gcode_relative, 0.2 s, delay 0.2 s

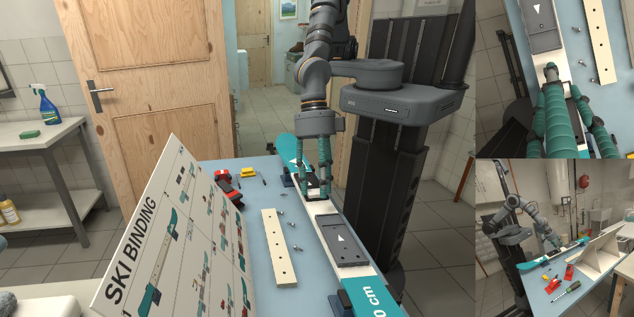R 481 115 83, 23 33 -91, 97 -8 21, 56. Base. Camera 960 476 471, -49 -75 -45, -81 58 -7

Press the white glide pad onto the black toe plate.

G91 G1 X0.0 Y0.1 Z4.3 A0.0 B0.0 C0.0 S46.1
